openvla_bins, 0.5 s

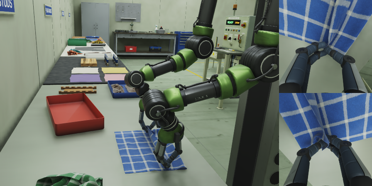R 38 160 1110, -4 97 25, -100 -4 -2, 0, tips 0 -6 145, 12 3 147, -12 3 148. L 96 240 847, -7 94 34, 91 -8 40, 0, tips 0 4 142, 12 -7 145, -12 -1 143. Base. Camera 1316, 4 -96 -29

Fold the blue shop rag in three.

137 130 133 129 119 126 0 128 128 128 128 128 128 128 128 128 139 132 130 128 137 131 0 128 128 128 128 128 128 128 128 128 128 128 128
